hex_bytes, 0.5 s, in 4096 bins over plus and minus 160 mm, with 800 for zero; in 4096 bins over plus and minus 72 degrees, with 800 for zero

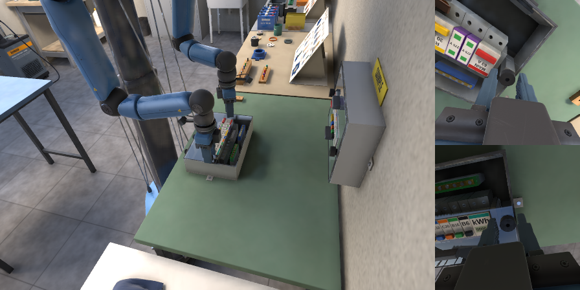R -82 643 661, 0 100 0, -28 0 -96, 33. L -4 643 919, 0 100 0, -11 0 99, 33. Base. Camera 738, -6 67 74, 100 8 0

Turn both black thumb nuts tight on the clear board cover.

7F780D7978008008005C97FB80C7A48008008005C7800800800
